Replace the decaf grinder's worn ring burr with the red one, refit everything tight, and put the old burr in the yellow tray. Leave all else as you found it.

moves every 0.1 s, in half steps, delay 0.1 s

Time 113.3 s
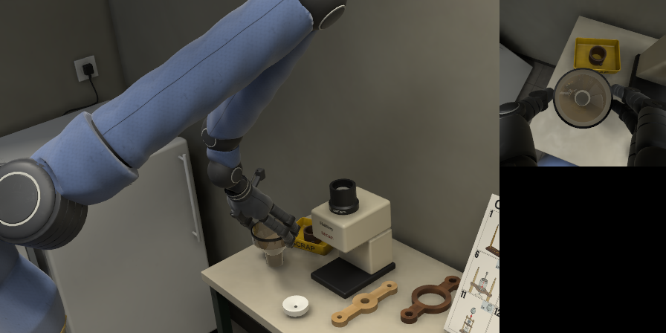C527 R486729615530587540580500440098t500439677i515557678m485560678e515568536

R496500499t500499500i500499500m500496500
Rm500496500
Rm500496500
Rt500506500i500495500
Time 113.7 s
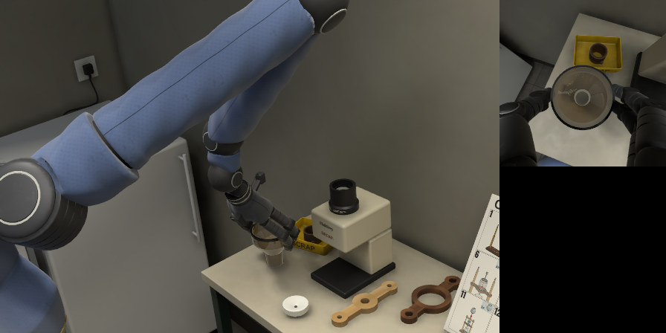C527 R485730614530587540580500440096t500438677i515556678m485557678e515569537

Rt500513500i500491500m500493500
Rt500518500i500488500m500489500
R498498498500500498500m500488499
Rt500517499i500486499m500487499
hold
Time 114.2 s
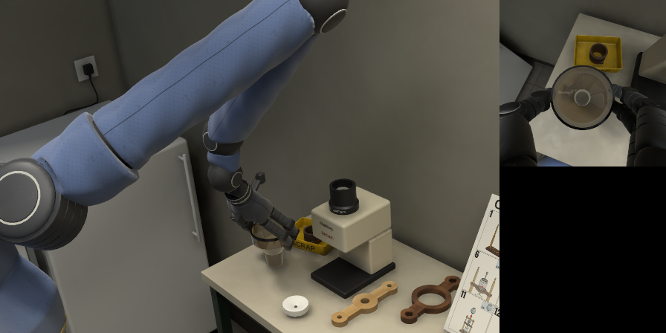C527 R485730615530587540580500440092t500441677i515555678m485555678e515568537

R500494498t500520498i500484499m500485499
R500480498t500527497i500479498m500480498
R498460500m500479498
R496436499500502500500t500527497i500478498
